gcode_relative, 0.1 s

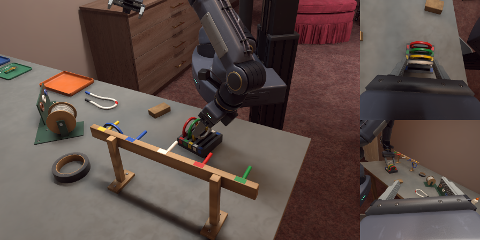R 430 -75 273, 12 99 -11, 93 -8 36, 110. L 208 460 74, 35 -39 -85, -74 -67 0, 69. Camera 322 1131 580, -5 -81 -58, -99 10 -6

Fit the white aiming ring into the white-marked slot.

T2 G91 G1 X0.1 Y-0.3 Z-4.1 A0.0 B0.0 C0.0 S58.9
